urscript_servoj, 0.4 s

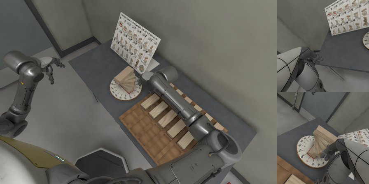R joints 45 51 -56 106 71 -52 -9, 620 -152 873, 0 0 -100, 42 91 0, 63, tips 12 11 134, 26 90 136, 7 90 136, -11 43 71. L joints 6 23 -6 140 8 -109 33, 476 336 949, -1 0 -100, -97 -26 1, 104, tips 9 10 133, 25 -112 135, 6 -113 135, -11 -113 131. Torso joints 768. Base. Camera 175 -276 1587, 48 19 -86, 37 -93 1
servoj([0.7843, 0.8898, -0.9745, 1.8541, 1.2311, -0.9134, -0.1567]) # right
rq_move(101) # right
set_thumb([0.012, 0.011, 0.134]) # right
set_index([0.026, 0.090, 0.136]) # right
set_middle([0.007, 0.090, 0.136]) # right
set_ring([-0.011, 0.043, 0.071]) # right
servoj([0.1019, 0.3973, -0.1003, 2.4474, 0.1322, -1.9076, 0.5681]) # left
rq_move(0) # left
set_thumb([0.009, 0.010, 0.133]) # left
set_index([0.025, -0.112, 0.135]) # left
set_middle([0.006, -0.113, 0.135]) # left
set_ring([-0.011, -0.113, 0.131]) # left
set_torso([0.768])
set_base([0.000, 0.000, 0.0000])

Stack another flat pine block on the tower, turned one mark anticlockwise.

servoj([0.6760, 0.8947, -1.0090, 1.7715, 1.1945, -0.7878, -0.2334]) # right
rq_move(99) # right
set_index([0.026, 0.091, 0.136]) # right
set_ring([-0.011, 0.044, 0.071]) # right
servoj([0.1007, 0.3973, -0.1014, 2.4461, 0.1307, -1.9054, 0.5679]) # left
set_base([0.000, 0.000, -0.0001])
